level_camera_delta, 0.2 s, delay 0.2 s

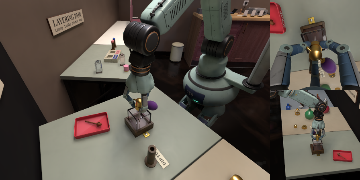R 16 353 380, -1 100 5, 98 2 -19, 25, tips 0 -20 146, 18 10 145, -18 10 146. Base. Camera 473, 0 59 80, 100 0 0

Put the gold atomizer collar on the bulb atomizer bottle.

R500512500500500500485t500516492i479489488m520488489 B500500500
